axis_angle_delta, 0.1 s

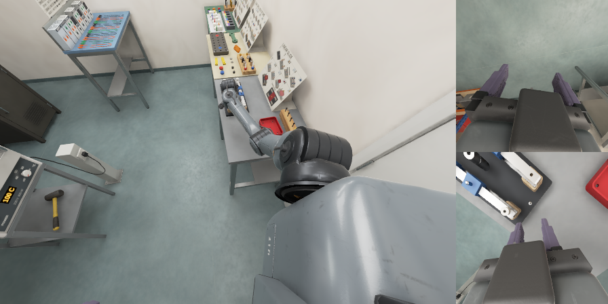R 297 -800 965, -11 -32 -94, -94 34 -1, 39. L 579 275 968, 0 0 -100, 0 -100 0, 94. Base. Head -77 60. Camera 175 -65 1673, 11 -49 -87, -98 -22 0

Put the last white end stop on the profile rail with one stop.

right position: -4.9 2.2 -0.8; rotation: 0.08 0.13 -0.99 4.6
left position: 0.0 0.0 0.0
head: 0.1 0.0
